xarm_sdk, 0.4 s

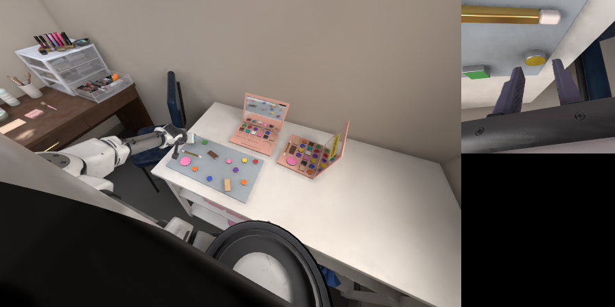R 650 470 35, 57 24 -78, -41 91 -1, 36. Base. Camera 238 32 623, 56 27 -78, 43 -90 0
arm.set_servo_cartesian([649.8, 469.5, 34.7, -179.1, 38.3, -155.5])
arm.set_gripper_position(277)
base.move(0.0, 0.0, 0.0)

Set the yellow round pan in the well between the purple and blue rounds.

arm.set_servo_cartesian([649.9, 469.3, 31.0, -179.1, 38.3, -155.5])
arm.set_gripper_position(185)
base.move(-0.2, 0.2, 0.0)
